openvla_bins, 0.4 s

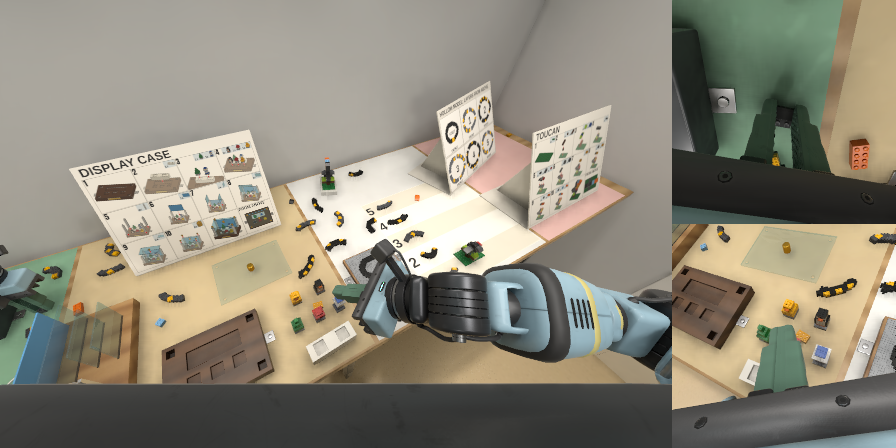R 9 129 448, -70 14 70, 47 -65 60, 0. L -735 204 590, 0 67 74, 96 -21 19, 15. Base. Head 0 48. Camera 589, 0 -67 -74

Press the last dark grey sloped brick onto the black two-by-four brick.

143 134 124 128 115 111 0 128 116 114 128 128 128 0 128 128 128 128 128
